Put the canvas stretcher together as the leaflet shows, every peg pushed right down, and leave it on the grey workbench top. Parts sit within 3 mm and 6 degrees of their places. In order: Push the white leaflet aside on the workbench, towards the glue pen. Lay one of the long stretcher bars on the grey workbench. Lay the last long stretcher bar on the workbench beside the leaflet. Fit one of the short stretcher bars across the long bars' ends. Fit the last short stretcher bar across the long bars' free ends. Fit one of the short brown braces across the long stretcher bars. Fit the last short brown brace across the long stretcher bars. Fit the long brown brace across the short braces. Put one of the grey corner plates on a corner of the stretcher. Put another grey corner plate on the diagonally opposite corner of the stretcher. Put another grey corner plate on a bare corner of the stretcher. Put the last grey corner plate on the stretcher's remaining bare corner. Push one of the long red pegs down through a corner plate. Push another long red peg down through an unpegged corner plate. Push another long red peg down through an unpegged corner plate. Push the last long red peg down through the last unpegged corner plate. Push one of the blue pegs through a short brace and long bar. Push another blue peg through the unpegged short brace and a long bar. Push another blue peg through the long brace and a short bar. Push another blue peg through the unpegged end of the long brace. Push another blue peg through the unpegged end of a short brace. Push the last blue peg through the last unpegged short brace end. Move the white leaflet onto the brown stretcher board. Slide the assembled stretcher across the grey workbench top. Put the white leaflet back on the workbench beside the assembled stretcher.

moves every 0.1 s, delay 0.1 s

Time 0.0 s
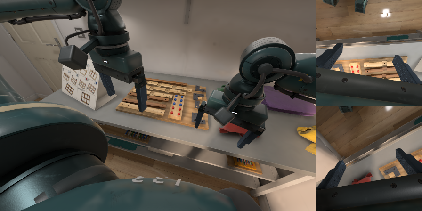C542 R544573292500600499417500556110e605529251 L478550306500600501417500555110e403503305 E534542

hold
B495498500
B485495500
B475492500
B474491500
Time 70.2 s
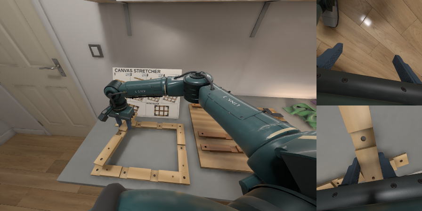C539 R456612337501600498404501527039e529546322 L413739191500600500406500465110e415609184 E480539

R464519499501487500500
R480522500500492500500
R493521500
R500512502
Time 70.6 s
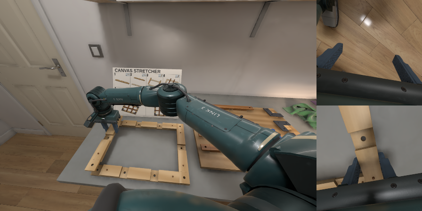C539 R441619336501600497400501510039e510551313 L413739191500600500406500465110e415609184 E480539

R501504501
R500500501
hold
hold
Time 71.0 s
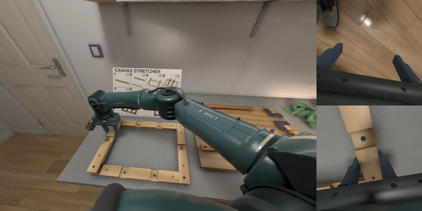C539 R440623336501600498400501510039e510553313 L413739191500600500406500465110e415609184 E480539

R500505500
R500509500499500501500
R500510500
R500508501499500500500
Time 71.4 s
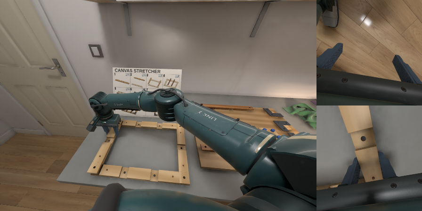C539 R440625336500600497400500510039e509554312 L413739191500600500406500465110e415609184 E480539

R500504501
R500501502
R500502501
R500503500501500500500
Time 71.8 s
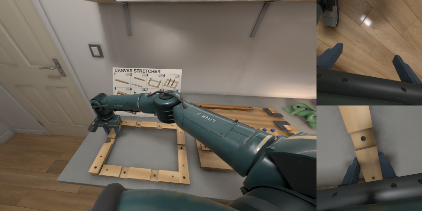C539 R440627337500600497400500510039e508556311 L413739191500600500406500465110e415609184 E480539

R500504500502500500500
R501504500502500500500
R501503499
hold
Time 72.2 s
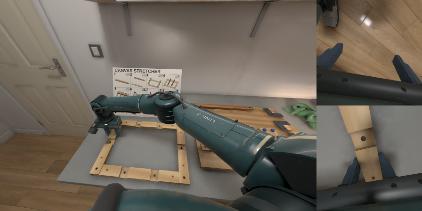C539 R440629337500600499400500510039e509556312 L413739191500600500406500465110e415609184 E480539

R500500500500500500500
hold
R500500500500500500511
hold
hold
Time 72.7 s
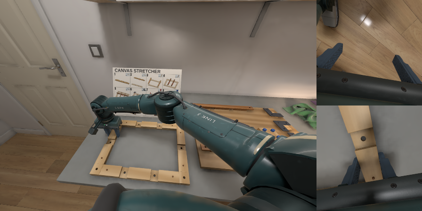C539 R440629337500600500400500510043e509556312 L413739191500600500406500465110e415609184 E480539

hold
R500498500
R500487500
R503474500500501500500
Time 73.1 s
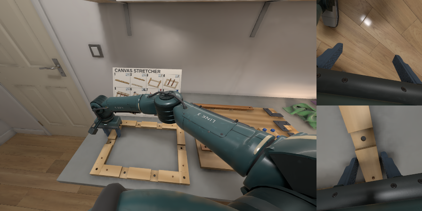C539 R440628336500600499400500510050e509556312 L413739191500600500406500465110e415609184 E480539

R513464498500506500500
R526462496500512500500
R539470495500514500500
R549482493499515500500
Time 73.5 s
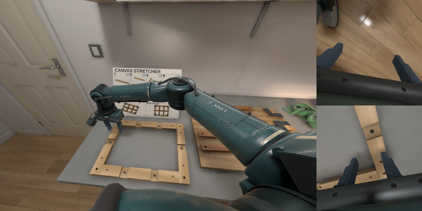C539 R448613335500600500402500521050e518548318 L413739191500600500406500465110e415609184 E480539

R554492492499515500500
R555497492499515499500
R555500491499515499500
R556501491499515500500
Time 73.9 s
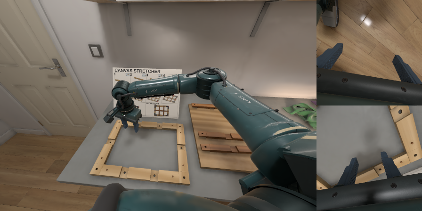C539 R471610332500600500409500542050e541543325 L413739191500600500406500465110e415609184 E480539

R556501492500515500500e554494499
R556501492500515499500e552493495
R555501491499515499500
R555501492499515500500
